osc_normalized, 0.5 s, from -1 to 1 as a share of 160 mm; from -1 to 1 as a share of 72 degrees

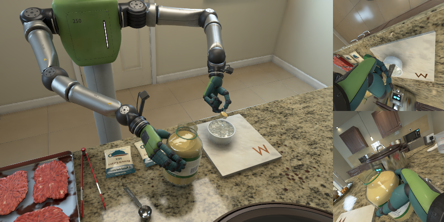R 778 209 129, 35 85 -39, 94 -31 17, 96, tips 15 -15 122, 20 110 122, 1 104 125, -13 104 122, -28 95 107. L 614 444 114, 95 13 -28, 16 57 80, 0, tips 18 -39 107, 20 -51 107, 7 -45 62, -10 -43 56, -22 -42 51. Camera 1279 10 693, -76 23 -61, 29 96 0

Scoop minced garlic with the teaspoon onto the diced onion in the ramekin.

[0.062, -0.043, -0.177, 0.074, 0.052, -0.012, -0.91, 0.000, 0.000, 0.000, 0.000, 0.000, 0.000, 0.000, 0.000, 0.000, 0.000, 0.000, 0.000, 0.000, 0.000, 0.000, -0.015, -0.031, -0.064, -0.262, 0.111, 0.043, 1.00, 0.000, 0.000, 0.000, 0.001, -0.006, 0.007, 0.000, 0.000, 0.007, 0.000, 0.000, 0.000, 0.000, 0.000, 0.000]
